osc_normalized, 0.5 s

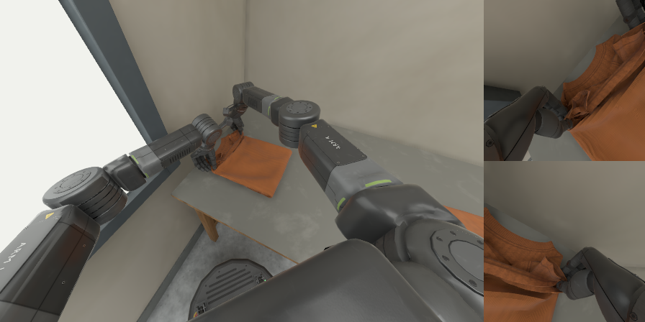R 671 -258 41, -25 -25 -94, 83 44 -34, 0, tips 15 36 125, 22 50 126, 3 50 126, -12 47 122, -28 49 109. L 513 -78 41, -30 -16 -94, -83 -44 34, 0, tips 15 -36 125, 20 -52 126, 3 -49 127, -13 -46 122, -28 -49 109. Base. Head -22 48. Camera 89 -31 572, 58 -25 -77, -37 -93 2

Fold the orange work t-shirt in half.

[0.031, 0.037, 0.009, 0.029, -0.055, 0.000, 0.08, -0.028, -0.328, 0.086, 0.014, 0.284, 0.054, -0.007, 0.207, 0.027, -0.003, 0.164, 0.004, -0.003, 0.178, 0.000, 0.039, 0.030, 0.006, 0.033, -0.066, -0.001, 0.05, -0.025, 0.338, 0.092, 0.011, -0.279, 0.057, -0.005, -0.242, 0.033, -0.001, -0.189, -0.001, 0.001, -0.181, 0.007, 0.000, 0.000, 0.000, 0.000, 0.000]
